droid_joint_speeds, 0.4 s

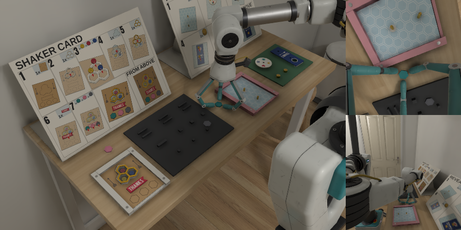R joints 97 56 -98 111 -93 83 103, 472 -204 -20, 0 0 -100, -66 75 0, 31, tips 0 -22 167, 19 11 167, -19 11 167. Torso joints 271. Camera -87 468 808, 54 -46 -71, -65 -76 0

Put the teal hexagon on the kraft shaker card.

[0.00, 0.00, 0.00, 0.00, 0.00, 0.00, 0.00, 0.88, 0.000, 0.015, -0.002, -0.010, -0.008, 0.000, 0.011, -0.005, 0.000, 0.000]
